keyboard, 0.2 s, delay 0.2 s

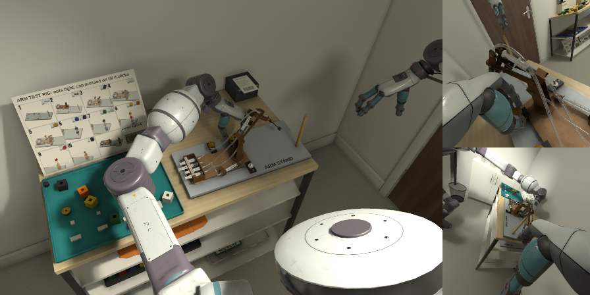R 606 793 903, -1 100 0, -100 -1 -1, 119, tips 21 -14 152, 30 130 154, 6 130 155. L 81 953 914, 4 98 -18, -98 0 -21, 19, tips 26 -34 153, 33 -74 153, 8 -73 152. Base. Camera 1015, 3 75 67, 100 -4 0

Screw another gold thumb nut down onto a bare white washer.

L> z3 thumb 0 1 -1 index 0 -2 0 middle 0 -2 0
